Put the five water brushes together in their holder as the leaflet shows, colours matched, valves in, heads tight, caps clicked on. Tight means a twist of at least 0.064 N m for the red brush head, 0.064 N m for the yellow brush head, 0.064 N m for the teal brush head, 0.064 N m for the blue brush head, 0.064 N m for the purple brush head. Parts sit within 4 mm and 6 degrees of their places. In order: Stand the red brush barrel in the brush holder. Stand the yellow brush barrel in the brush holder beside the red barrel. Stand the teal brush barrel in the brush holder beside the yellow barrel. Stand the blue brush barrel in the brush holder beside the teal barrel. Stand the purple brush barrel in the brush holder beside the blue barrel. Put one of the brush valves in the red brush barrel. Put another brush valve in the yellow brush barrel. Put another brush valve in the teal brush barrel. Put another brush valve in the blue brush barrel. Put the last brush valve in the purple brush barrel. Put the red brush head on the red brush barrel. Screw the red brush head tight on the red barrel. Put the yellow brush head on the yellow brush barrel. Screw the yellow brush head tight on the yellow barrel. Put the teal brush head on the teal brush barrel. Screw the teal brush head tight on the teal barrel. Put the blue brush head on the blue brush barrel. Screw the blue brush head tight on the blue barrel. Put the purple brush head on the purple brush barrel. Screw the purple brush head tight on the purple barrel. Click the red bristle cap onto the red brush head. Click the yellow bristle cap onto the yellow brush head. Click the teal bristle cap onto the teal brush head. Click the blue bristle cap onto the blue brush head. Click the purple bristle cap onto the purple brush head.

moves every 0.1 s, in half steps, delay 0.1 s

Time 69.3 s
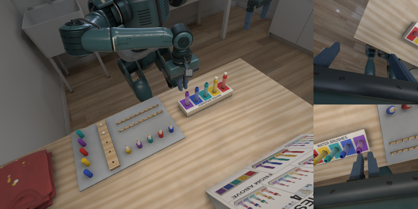C549 R516623378498600500408498460010e443555369 L596600443500600500422500437110e598562516

R600488545500494498500e597494525
R594498541500494498500e592502527
R568516531
R537530516500498500500
R512524503
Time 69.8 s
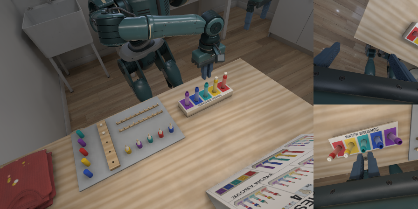C549 R536624387499600500410499456010e463556375 L596600443500600500422500437110e598562516

hold
hold
hold
R500512500500500498500
R500524500498500498500
